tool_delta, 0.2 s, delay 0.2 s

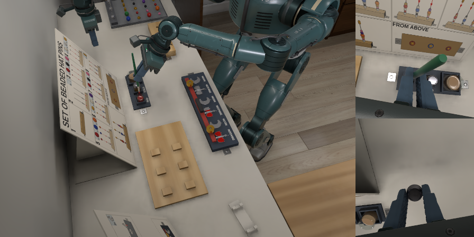R -341 725 975, -1 100 0, -37 0 93, 24. L -156 711 757, -57 81 -10, -18 -1 98, 7. Base. Camera 843, -2 78 63, 100 3 0

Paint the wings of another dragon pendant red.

R500500500500500500494 L445465443526500464493 B500500500
